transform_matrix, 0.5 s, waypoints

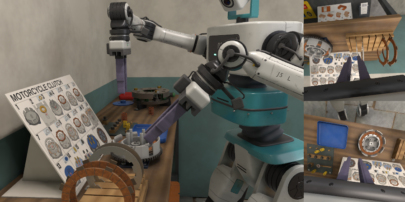R 488 -71 1040, 0 0 -100, 38 93 0, 26. L 483 274 982, 62 -32 -71, 37 92 -9, 20. Base. Camera 657 900 1196, -27 -94 -20, -96 28 -2
right matrix: -0.926 0.378 -0.001 0.488 0.378 0.926 -0.001 -0.071 0.000 -0.002 -1.000 1.040; gripper: 0.026
left matrix: -0.689 0.374 0.621 0.483 0.210 0.923 -0.322 0.274 -0.694 -0.091 -0.714 0.982; gripper: 0.020
base: 0.000 0.000 0.000

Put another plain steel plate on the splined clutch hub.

right matrix: -0.926 0.377 -0.001 0.488 0.377 0.926 -0.001 -0.071 0.000 -0.001 -1.000 1.040
left matrix: -0.661 0.381 0.647 0.521 0.250 0.924 -0.289 0.267 -0.708 -0.030 -0.706 0.946
